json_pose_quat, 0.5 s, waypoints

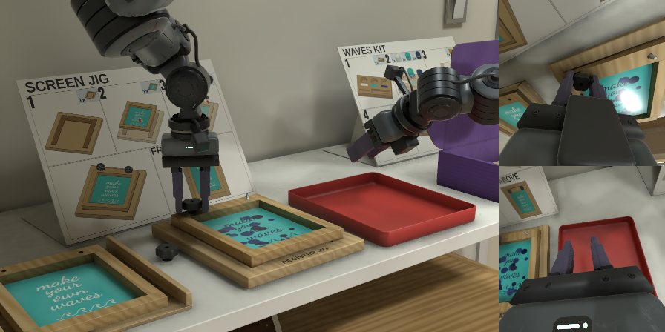R 458 -133 123, 78 13 -62, 17 -99 0, 34. L 518 184 55, 0 0 -100, -37 -93 0, 34. Base. Camera -548 622 450, 85 -44 -27, -46 -89 -1
{"right": {"position": [0.458, -0.133, 0.123], "rotation": [0.035, -0.896, -0.075, -0.437], "gripper": 0.034}, "left": {"position": [0.518, 0.184, 0.055], "rotation": [0.001, 0.982, -0.190, 0.000], "gripper": 0.034}, "base": [0.000, 0.000, 0.000]}

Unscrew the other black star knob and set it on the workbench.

{"right": {"position": [0.458, -0.134, 0.124]}, "left": {"position": [0.519, 0.183, 0.055], "rotation": [0.001, 0.938, 0.347, 0.000], "gripper": 0.000}}
